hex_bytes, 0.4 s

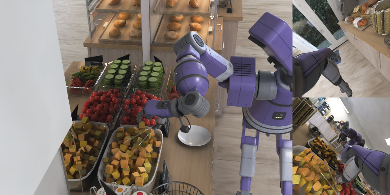R -22 843 1103, -32 87 37, -90 -41 18, 28, tips 15 17 124, 15 76 125, 6 44 74, -10 40 66. L 459 776 855, 0 100 0, 18 0 98, 96, tips 15 12 123, 21 -106 124, 4 -106 125, -13 -107 122. Camera 1063, -2 55 83, 100 3 0

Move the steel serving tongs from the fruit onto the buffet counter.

8B27F690F7E46DCB6DB5C800800800800800800800800800800800800801800800800800800000800800800800800800800800800800800800
